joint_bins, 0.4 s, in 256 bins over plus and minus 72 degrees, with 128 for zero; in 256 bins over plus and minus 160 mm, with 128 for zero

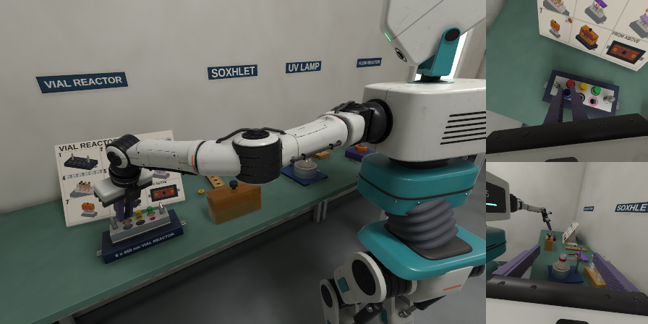R joints 34 38 -16 95 127 -80 117, 449 -102 1085, -8 99 -7, 100 8 3, 128. L joints 90 119 -92 62 -80 60 -18, 154 867 938, 36 32 -87, 67 -74 1, 16. Torso joints 350. Base. Camera -448 614 1331, 90 -17 -41, -20 -98 -5

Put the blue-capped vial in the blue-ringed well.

128 128 128 128 128 128 128 255 130 128 121 128 130 123 127 22 128 128 128 128
